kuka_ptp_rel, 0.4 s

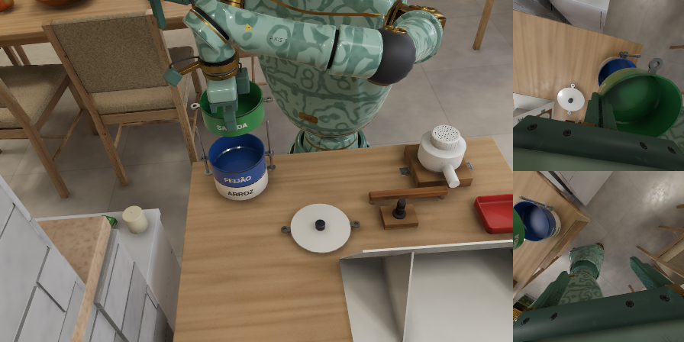R joints 139 53 -79 120 -106 145 -161, 345 -226 296, 0 0 -100, 0 -100 0, 110. L joints 124 10 -86 74 156 -131 58, 520 25 238, -1 1 -100, -83 -55 0, 3. Torso joints 237. Base. Camera 1017 457 788, -54 -42 -73, -53 84 -10

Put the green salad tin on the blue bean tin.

R: PTP_REL {A1 -0.01, A2 0.04, A3 -0.03, A4 -0.01, A5 -0.02, A6 -0.01, A7 -0.05}
L: PTP_REL {A1 -0.88, A2 -1.07, A3 0.07, A4 -1.12, A5 -1.26, A6 0.48, A7 -0.54}
L: GRIP(0.3)
